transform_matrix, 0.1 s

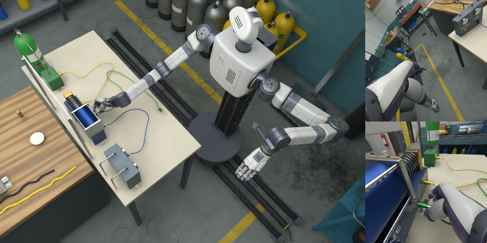R 732 -393 55, 64 0 -77, -1 -100 0, 4, tips 14 35 124, 15 61 125, 7 45 62, -10 43 55, -22 42 51. L 399 419 318, 0 0 -100, -100 0 0, 96, tips 15 12 123, 21 -106 124, 4 -106 125, -13 -107 122, -28 -104 102. Base. Camera 965 511 1567, -34 -32 -88, -76 65 6
right matrix: 0.769 -0.007 0.639 0.732 -0.008 -1.000 -0.001 -0.393 0.639 -0.004 -0.770 0.055; gripper: 0.004; thumb: 0.014 0.035 0.124; index: 0.015 0.061 0.125; middle: 0.007 0.045 0.062; ring: -0.010 0.043 0.055; little: -0.022 0.042 0.051
left matrix: 0.001 -1.000 0.001 0.399 -1.000 -0.001 0.000 0.419 0.000 -0.001 -1.000 0.318; gripper: 0.096; thumb: 0.015 0.012 0.123; index: 0.021 -0.106 0.124; middle: 0.004 -0.106 0.125; ring: -0.013 -0.107 0.122; little: -0.028 -0.104 0.102
base: 0.000 0.000 0.000

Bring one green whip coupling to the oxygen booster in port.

right matrix: 0.769 -0.004 0.640 0.739 -0.006 -1.000 0.002 -0.391 0.640 -0.005 -0.769 0.054; gripper: 0.000; thumb: 0.020 0.067 0.108; index: 0.022 0.029 0.109; middle: 0.007 0.045 0.063; ring: -0.010 0.044 0.055; little: -0.021 0.042 0.051
left matrix: 0.001 -1.000 -0.001 0.400 -1.000 -0.001 -0.001 0.419 0.001 0.001 -1.000 0.318
